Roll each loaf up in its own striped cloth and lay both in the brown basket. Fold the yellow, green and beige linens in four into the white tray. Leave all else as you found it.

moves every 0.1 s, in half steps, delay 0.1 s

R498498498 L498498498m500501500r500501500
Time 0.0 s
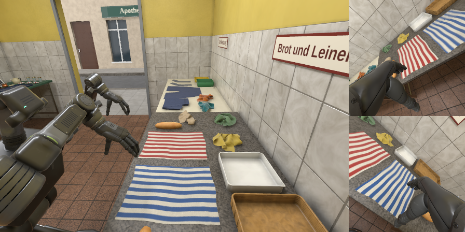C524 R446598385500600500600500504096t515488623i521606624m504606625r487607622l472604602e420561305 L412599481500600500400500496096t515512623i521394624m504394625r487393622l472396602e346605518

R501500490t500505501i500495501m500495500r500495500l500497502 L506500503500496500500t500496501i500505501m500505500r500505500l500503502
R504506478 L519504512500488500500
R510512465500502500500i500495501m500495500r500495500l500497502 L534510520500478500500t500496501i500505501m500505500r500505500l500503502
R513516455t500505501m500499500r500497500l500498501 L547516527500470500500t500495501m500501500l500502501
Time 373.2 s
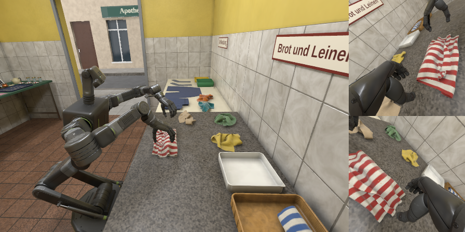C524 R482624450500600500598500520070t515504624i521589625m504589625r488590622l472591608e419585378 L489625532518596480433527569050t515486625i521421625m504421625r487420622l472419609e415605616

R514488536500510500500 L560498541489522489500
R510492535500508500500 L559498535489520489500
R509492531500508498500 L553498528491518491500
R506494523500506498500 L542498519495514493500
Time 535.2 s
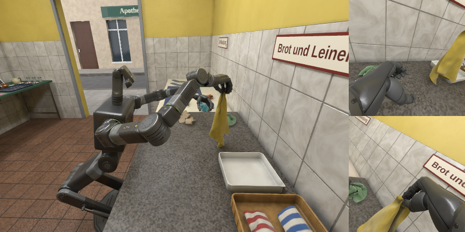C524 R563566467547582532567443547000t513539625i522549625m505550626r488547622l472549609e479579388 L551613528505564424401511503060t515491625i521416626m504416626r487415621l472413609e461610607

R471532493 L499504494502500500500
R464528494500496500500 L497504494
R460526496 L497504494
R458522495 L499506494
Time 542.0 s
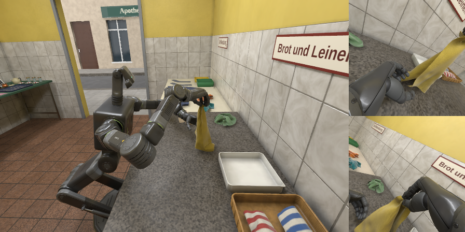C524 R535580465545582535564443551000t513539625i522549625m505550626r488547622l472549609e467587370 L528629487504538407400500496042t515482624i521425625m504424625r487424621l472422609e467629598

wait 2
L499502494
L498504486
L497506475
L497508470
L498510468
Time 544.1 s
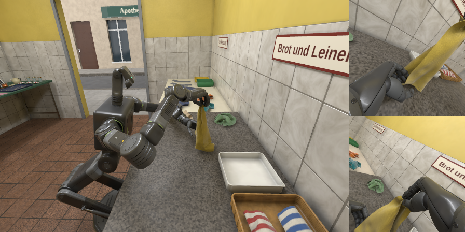C524 R535580465545582535564443551000t513539625i522549625m505550626r488547622l472549609e467587370 L529633476503538407400500496027t515475625i521433626m504433625r487432621l472429609e472636590

Lt500496500i500506500m500505500r500504500l500505500
Lt500495500i500506500m500505500r500504500l500505500
Lt500495500i500506500m500505500r500504500l501506500
Lt500495500i500506500m500505500r500504500l501506500
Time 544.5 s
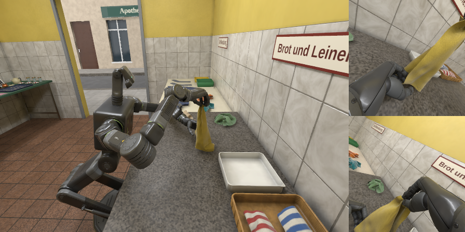C524 R535580465545582535564443551000t513539625i522549625m505550626r488547622l472549609e467587370 L529633476504538407400500496015t515469625i521440626m504439625r487436621l472435609e472636590

Lt500495500i500506500m500505500r500504500l500506500
Lt499495500i500506500m500505500r500504500l500506500
Lt499495500i500506500m500505500r500504500l500506500
Lt500495500m500505500r500505500l500506500
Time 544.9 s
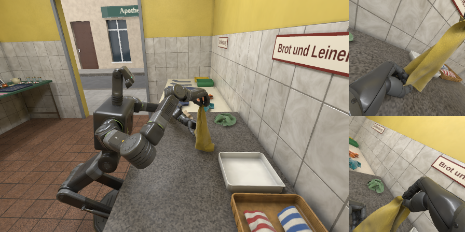C524 R535580465545582535564443551000t513539625i522549625m505550626r488547622l472549609e467587370 L529633476504538407400500496003t515463625i521447626m504445626r487441621l472443610e472636590

Lt500495500i500506499m500506500r500505500l500506500
Lt500494500m500506500r500505500l500506500
Lt500493499i500505498m500506499r500505500
Li499504499m500502499r500507500
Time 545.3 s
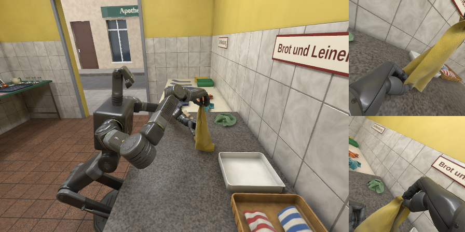C524 R535580465545582535564443551000t513539625i522549625m505550626r488547622l472549609e467587370 L529633476504538407400500496000t514462626i522449626m504450627r487448621l472450610e472636590

Lt502480492i498511495m501506496
Lt504467484i497518492m501509494
Lt506462480i498522490m501512494
Lm501512494
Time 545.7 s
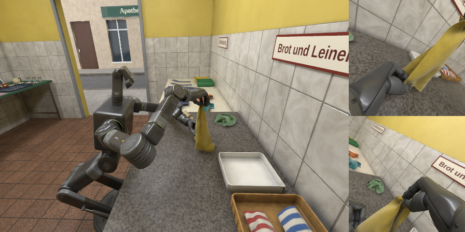C524 R535580465545582535564443551000t513539625i522549625m505550626r488547622l472549609e467587370 L529633476504538407400500496000t514458624i523450626m502449626r487453621l472451610e472636590

Lt505465481
Lt506464481
hold
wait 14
R502498502 L499494510502500500500
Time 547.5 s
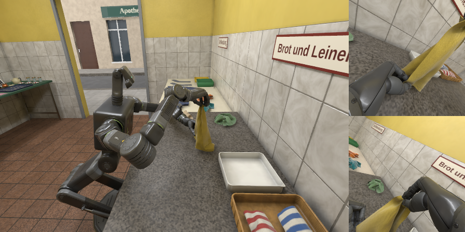C524 R535580465545582535564443551000t513539625i522549625m505550626r488547622l472549609e467587370 L529633476504538407400500496000t514458624i521449626m501450626r487453621l472451610e472636590

R504496500500502502500 L502492518506500499500
R506496501498506504500 L507488527510500497500
R508496503498506504500 L510486533513500495500e498458522
R510496503498506504500 L512482536515500494500
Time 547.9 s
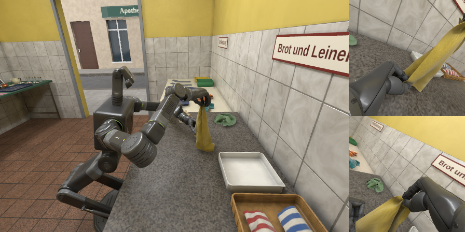C524 R537580465544583533567445549000t513539625i522549625m505550626r488547622l472549609e468586372 L530632481504544410400502496000t513458624i521449626m501450626r487453621l472451610e471630593

R512496501498506504500 L510482535515500494500
R512498501498506502500 L510482533515500496500
R510496503500506502500 L511480531515500496500
R510496501500506504500 L511478531515500496500
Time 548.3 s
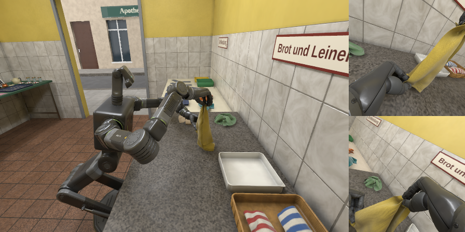C524 R540580465544585530570447547000t513539625i522549625m505550626r488547622l472549609e470584374 L533629489506553415400506497000t513458624i521449626m501450626r487453621l472451610e470622597

R510496501498506504500 L513476532515500496500
R510496501498506504500 L513476530515500496500
R510494501498506504500 L511474529515500494500
R510496501498506504500 L511474529515500494500
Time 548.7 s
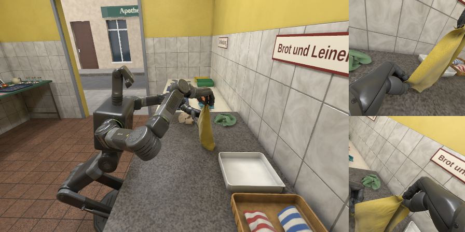C524 R542580465542587527574450545000t513539625i522549625m505550626r488547622l472549609e471582377 L536624495508562422401510498000t513458624i521449626m501450626r487453621l472451610e469616600

R510496501498506502500 L511472529515500496500
R510496501498506502500 L511472527515500496500
R510496501498506504500e505488511 L511470525515500496500
R510496499500506504500e503486510 L514470524515498496500
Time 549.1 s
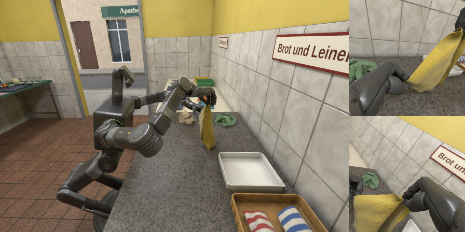C524 R545579465541588524577453542000t513539625i522549625m505550626r488547622l472549609e473580379 L539619502510569429401513499000t513458624i521449626m501450626r487453621l472451610e469610601

R510496501500506504500 L514470524515498494500e502470500
R512498501498506504500 L512470521515500494500
R510492501498506504500 L512464523515500496500
R510496499498506504500 L512468519515500496500
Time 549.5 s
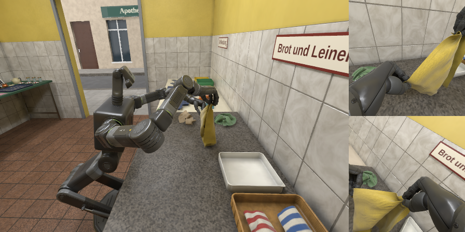C524 R548579465539590521581455539000t513539625i522549625m505550626r488547622l472549609e474578382 L542613507513576437401517500000t513458624i521449626m501450626r487453621l472451610e469604601

R510496499498506502500 L512466519515500496500
R510496499498506502500 L512466517515500496500
R510496501498506504500 L514464518515500494500
R510496501498508504500 L512462515515500494500
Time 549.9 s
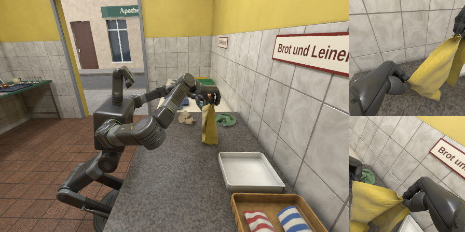C524 R551579465538591518583458536000t513539625i522549625m505550626r488547622l472549609e475576384 L545606511516582445402521502000t513458624i521449626m501450626r487453621l472451610e470599599

R510496499500508504500 L513462513515500496500
R510496501500506504500 L513464513515500496500
R510496499498506504500 L513462511515500494500
R510496501498506504500 L513462509515500494500
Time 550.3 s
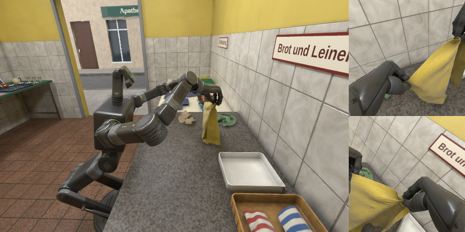C524 R553579465536592515586461532000t513539625i522549625m505550626r488547622l472549609e477575388 L549599515519587455403524504000t513458624i521449626m501450626r487453621l472451610e472594597

R510496501498506502500 L513462509515500496500e506470485
R510496499498506502500 L513460509515500496500e506468483
R510496499498506504500 L513460507515500496500e508468479
R512498501498506504500 L513462506515498496500
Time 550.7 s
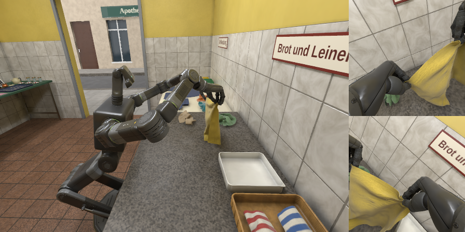C524 R556578465534593512589464529000t513539625i522549625m505550626r488547622l472549609e478573391 L552591517522591464404526507000t513458624i521449626m501449626r487453621l472451610e473587593

R512496501498506504500 L514460504515498494500
R510496499498506504500 L514460502515500494500
R510496499500506504500 L514460502515500494500
R510496499500506502500 L512462501513500495500
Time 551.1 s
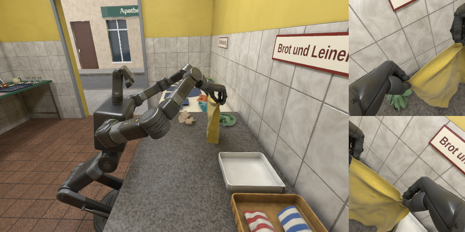C524 R559578465532594509591467525000t514539625i522549625m505550626r488547622l472549609e480572394 L556583518525593474405529510000t513458624i521449626m501449626r487453621l472451610e475581588

R508496501498504502500 L510468501513500495500
R506496501498504502500 L508474499510500497500
R502496500 L506480499506500497500
R500496500500502500500
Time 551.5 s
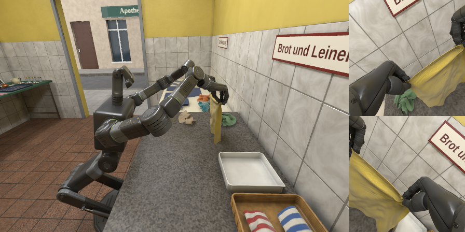C524 R561578465530595508592469523000t514539625i522549625m505550626r488547622l472549609e480571396 L558578518527594481405530512000t513458624i521449626m501449626r487453621l472451610e476577584

hold
hold
hold
hold
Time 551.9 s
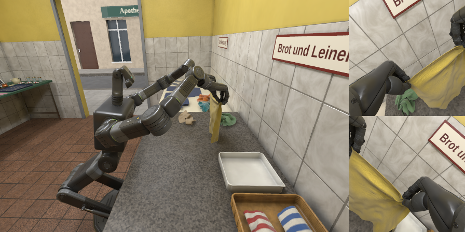C524 R561578465530595508592469523000t514539625i522549625m505550626r488547622l472549609e480571397 L558578518528594481405530512000t513458624i521449626m501449626r487453621l472451610e476577584

hold
hold
hold
hold
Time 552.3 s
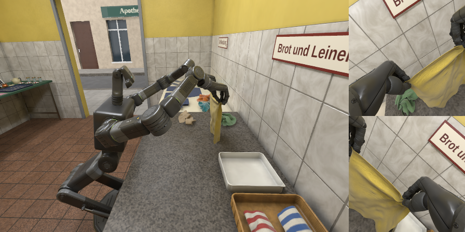C524 R561578465531595508592469523000t514539625i522549625m505550626r488547622l472549609e480571397 L558578518528594481405530512000t513458624i521449626m501449626r487453621l472451610e476577584

hold
hold
hold
hold
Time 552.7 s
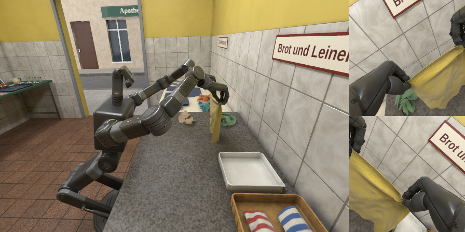C524 R561578465531595508592469523000t514539625i522549625m505550626r488547622l472549609e480571397 L558578518528594481405530512000t513458624i521449626m501449626r487453621l472451610e476577584

hold
hold
hold
hold
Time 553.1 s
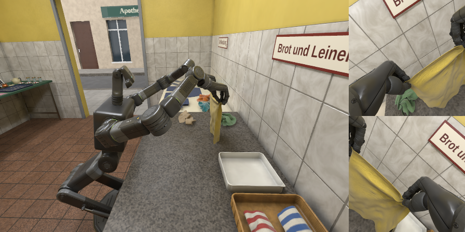C524 R561578465531595508592469523000t514539625i522549625m505550626r488547622l472549609e480571397 L558578518528594481405530512000t513458624i521449626m501449626r487453621l472451610e476577584

hold
hold
hold
hold
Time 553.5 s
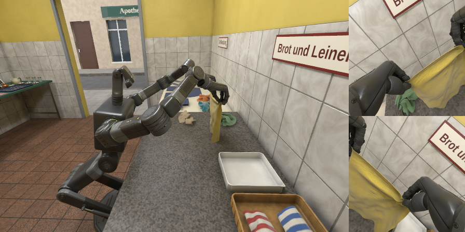C524 R561578465531595508592469523000t514539625i522549625m505550626r488547622l472549609e480571397 L558578518528594481405530512000t513458624i521449626m501449626r487453621l472451610e476577584

hold
hold
hold
hold
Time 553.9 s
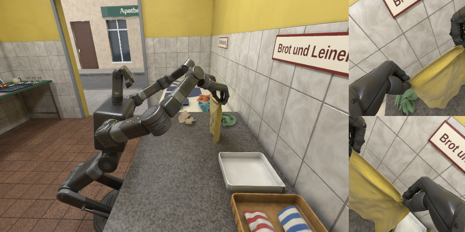C524 R561578465531595508592469523000t514539625i522549625m505550626r488547622l472549609e480571397 L558578518528594481405530512000t513458624i521449626m501449626r487453621l472451610e476577584

hold
R508500499 L508498501
R518504500 L520500500
R524512501500500502500 L526510501502500500500
R520520500 L522518500
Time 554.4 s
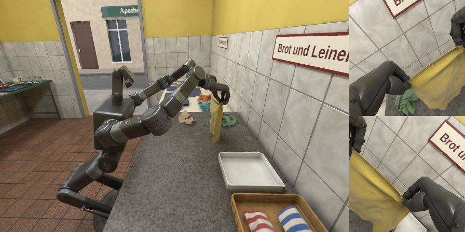C524 R563578465530595508592469523000t514539625i522549625m505550626r488547622l472549609e482571398 L561578519528594481405530512000t513458624i521449626m501449626r487453621l472451610e478578582

R496524500 L500522500
R472524499 L474524499
R458522497 L458522499500498498500e485508530
R456522497500500498500 L456522499
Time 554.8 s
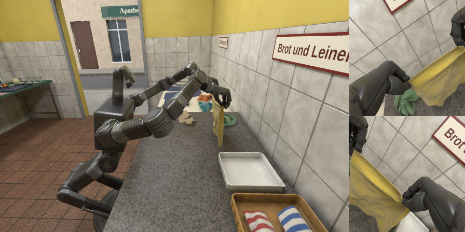C524 R562584465530595507592469523000t514539625i522549625m505550626r488547622l472549609e481574395 L560584518528594482405530512000t513458624i521449626m501449626r487453621l472451610e476580586

R458522497 L458522497
R460522498 L460524498500500500500
R460522500500500498500 L458522499500500498500
R456520499 L456520499
